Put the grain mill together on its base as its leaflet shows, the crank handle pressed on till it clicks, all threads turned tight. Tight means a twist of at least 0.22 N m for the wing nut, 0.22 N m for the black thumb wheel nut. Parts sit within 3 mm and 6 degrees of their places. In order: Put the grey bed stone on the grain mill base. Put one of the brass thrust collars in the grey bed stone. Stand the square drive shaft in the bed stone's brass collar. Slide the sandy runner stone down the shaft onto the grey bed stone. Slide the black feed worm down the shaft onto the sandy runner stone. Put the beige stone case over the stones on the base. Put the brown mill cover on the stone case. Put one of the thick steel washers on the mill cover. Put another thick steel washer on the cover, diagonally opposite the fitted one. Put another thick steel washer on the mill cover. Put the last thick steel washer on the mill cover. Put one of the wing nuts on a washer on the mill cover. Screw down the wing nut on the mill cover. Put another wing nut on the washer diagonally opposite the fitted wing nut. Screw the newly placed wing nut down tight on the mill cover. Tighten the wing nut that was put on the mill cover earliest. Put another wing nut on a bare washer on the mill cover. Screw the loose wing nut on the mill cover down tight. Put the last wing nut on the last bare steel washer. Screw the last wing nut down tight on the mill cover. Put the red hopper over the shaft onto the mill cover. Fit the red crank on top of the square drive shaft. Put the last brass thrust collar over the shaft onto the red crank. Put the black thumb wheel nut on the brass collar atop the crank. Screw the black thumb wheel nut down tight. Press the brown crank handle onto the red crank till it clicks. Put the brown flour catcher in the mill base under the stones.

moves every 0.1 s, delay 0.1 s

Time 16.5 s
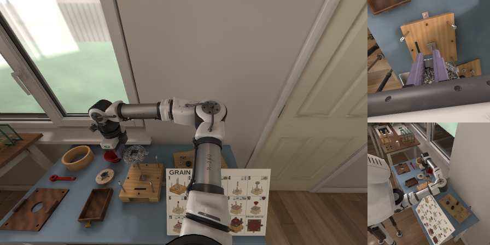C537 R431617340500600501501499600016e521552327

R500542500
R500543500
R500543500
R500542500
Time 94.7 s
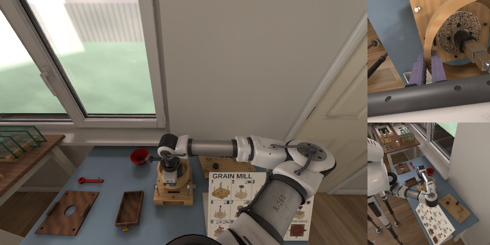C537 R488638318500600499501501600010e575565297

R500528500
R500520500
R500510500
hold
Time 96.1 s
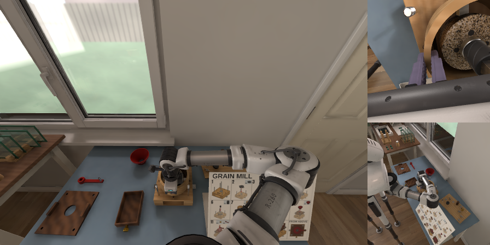C537 R488650318500600499501501600010e575572299

hold
hold
R500499500
hold
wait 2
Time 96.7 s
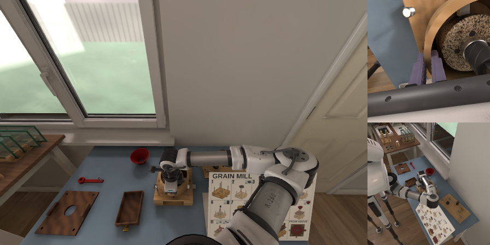C537 R488650318500600499501501600010e575572299

R500500500500500500510
R500500500500500500506
hold
hold
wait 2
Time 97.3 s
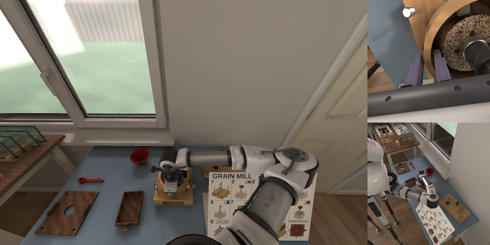C537 R488650318500600499501501600016e575572299

hold
hold
R500491500
R500480500
R500465500
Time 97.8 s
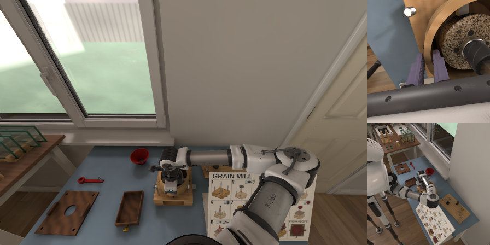C537 R488647318500600499501501600016e575569298

R500455500
R499449500
R496448500500501500516
R488450499500504501500
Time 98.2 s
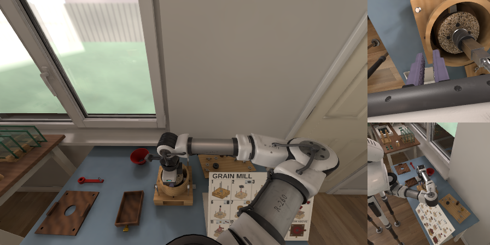C537 R488626318500600500502500600016e575559296

R477455498500507501500
R463470497499511500500
R452486497499515500500
R448502496500517500500
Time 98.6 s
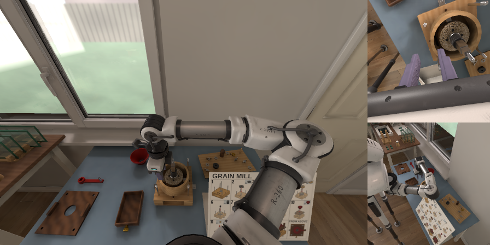C537 R474613317499600500517501599032e564549304

R448512496500516500500
R448516496500516500500e451506537
R449518496500516500500e450518536
R449519496500516501500e449517530
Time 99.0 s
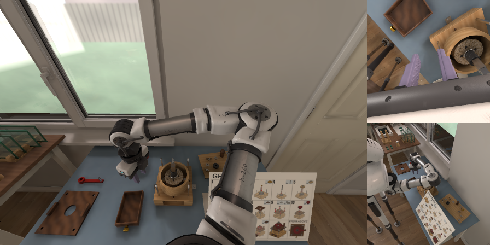C537 R452619315500600500540500592032e542550319

R449519496500516501500e447508523
R449518496500516501500e446504518
R449518496500516500500e446506515
R449518496501516500500e446509512
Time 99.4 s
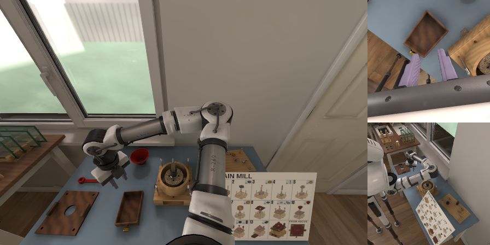C537 R431627314500600500560500580032e519553328

R449518496501516501500
R449518496500516501500
R450519496500516501500
R449519496500516501500
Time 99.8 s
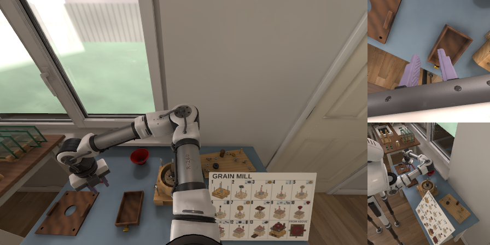C537 R410635312500600500577500564032e497558330

R449518497500516500500
R450518496500516500500
R450518496501516501500
R449518496501516501500
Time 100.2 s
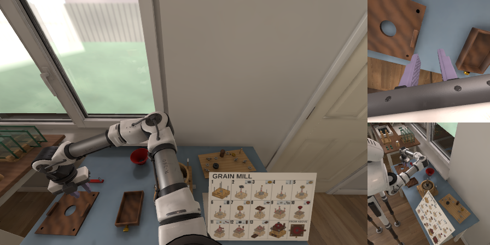C537 R388642310500600500590500544032e475564326

R449518497500516501500
R449519497500516500500
R449518497500516500500
R449518496501516501500
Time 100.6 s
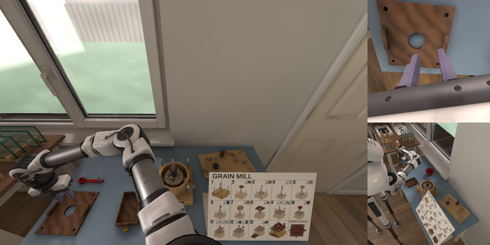C537 R366650309500600500598500522032e454572317

R450519497501516501500
R452520497500515501500
R457520498500513501500
R471520499501509501500
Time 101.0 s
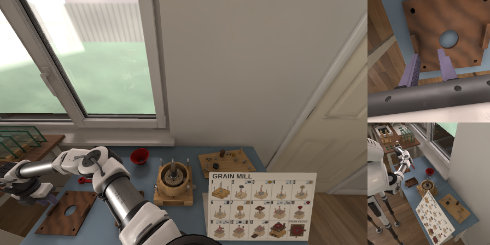C537 R346657307499600500600501500032e435582300

R487519500501504501500
R496512502
hold
hold
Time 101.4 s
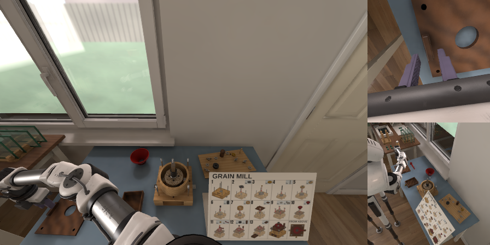C537 R342662307498600501600502497032e431586294

R501500500500500500500
R501501500
R500507501
R500513501
R500518500
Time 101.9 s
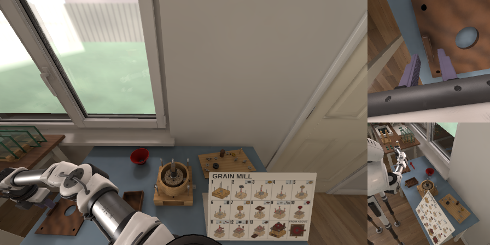C537 R342664307498600501600502497032e431588293

R500520500
R500517500
R500511500
R500506500
